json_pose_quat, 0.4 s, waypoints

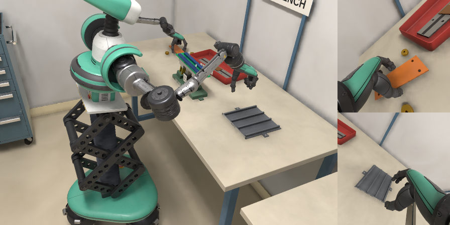R 495 -405 1074, 1 -1 -100, 100 0 1, 66, tips 15 6 124, 24 87 126, 6 87 126, -10 40 66, -21 39 60. L 605 435 867, 1 -1 -100, -100 0 -1, 65, tips 15 -7 125, 24 -87 125, 6 -87 125, -10 -40 66, -21 -39 60. Base. Camera -258 -1314 1750, 34 74 -58, 92 -40 2
{"right": {"position": [0.495, -0.405, 1.074], "rotation": [0.005, 0.709, 0.705, -0.001], "gripper": 0.066, "thumb": [0.015, 0.006, 0.124], "index": [0.024, 0.087, 0.126], "middle": [0.006, 0.087, 0.126], "ring": [-0.010, 0.040, 0.066], "little": [-0.021, 0.039, 0.060]}, "left": {"position": [0.605, 0.435, 0.867], "rotation": [0.001, 0.708, -0.706, 0.005], "gripper": 0.065, "thumb": [0.015, -0.007, 0.125], "index": [0.024, -0.087, 0.125], "middle": [0.006, -0.087, 0.125], "ring": [-0.010, -0.040, 0.066], "little": [-0.021, -0.039, 0.060]}, "base": [0.000, 0.000, 0.000]}

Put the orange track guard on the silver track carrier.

{"right": {"index": [0.023, 0.087, 0.126], "ring": [-0.010, 0.040, 0.065]}, "left": {"position": [0.605, 0.435, 0.868], "gripper": 0.050, "thumb": [0.015, -0.014, 0.125], "index": [0.024, -0.078, 0.125], "middle": [0.006, -0.078, 0.125]}}
